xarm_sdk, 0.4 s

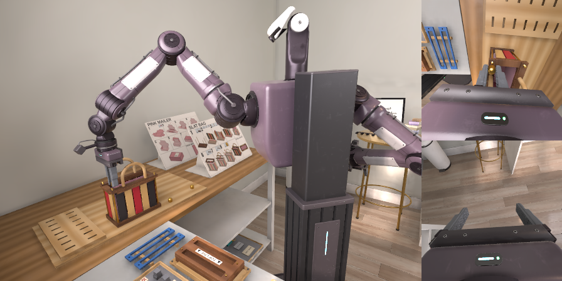R 322 -477 -5, 40 -55 -73, -81 -59 0, 110. L 99 647 185, 0 0 -100, 81 59 0, 17. Base. Camera -743 419 542, 95 -14 -27, -16 -98 -6
right.set_servo_cartesian([322.4, -477.3, -5.3, 179.9, -43.2, -53.9])
right.set_gripper_position(850)
left.set_servo_cartesian([98.8, 646.7, 184.6, -179.9, 0.2, 126.4])
left.set_gripper_position(131)
base.move(0.0, 0.0, 0.0)

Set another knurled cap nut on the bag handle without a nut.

right.set_servo_cartesian([322.4, -477.2, -5.2, 180.0, -43.2, -54.0])
left.set_servo_cartesian([96.9, 649.7, 183.4, -179.9, 0.2, 126.3])
left.set_gripper_position(0)
